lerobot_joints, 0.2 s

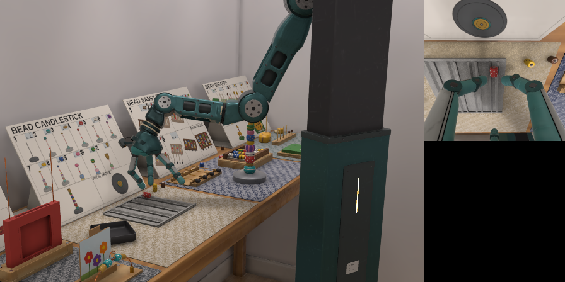R joints -57 18 80 23 -68 146, 285 400 56, -6 -4 -100, -1 -100 4, 92, tips 0 -24 152, 20 12 152, -100 58 134. Torso joints 769. Base. Camera -1174 1095 560, 83 -52 -23, -53 -85 1
{"j1.pos": -57.3, "j2.pos": 17.9, "j3.pos": 80.0, "j4.pos": 22.9, "j5.pos": -67.5, "j6.pos": 146.2, "grip.pos": 62, "thumb_x.pos": 0.0, "thumb_y.pos": -24.0, "thumb_z.pos": 152.2, "index_x.pos": 20.5, "index_y.pos": 11.8, "index_z.pos": 152.2, "middle_x.pos": -99.7, "middle_y.pos": 57.5, "middle_z.pos": 133.7, "t1.pos": 769.2, "forward.pos": 0.0, "left.pos": 0.0, "turn_left.pos": 0.0}

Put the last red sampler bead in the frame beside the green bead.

{"j1.pos": -57.3, "j2.pos": 17.8, "j3.pos": 78.7, "j4.pos": 23.4, "j5.pos": -66.0, "j6.pos": 145.5, "grip.pos": 62, "thumb_x.pos": 0.0, "thumb_y.pos": -24.1, "thumb_z.pos": 152.3, "index_x.pos": 20.8, "index_y.pos": 11.4, "index_z.pos": 152.2, "middle_x.pos": -99.8, "middle_y.pos": 57.8, "middle_z.pos": 133.5, "t1.pos": 769.2, "forward.pos": 0.2, "left.pos": 0.0, "turn_left.pos": 0.0}
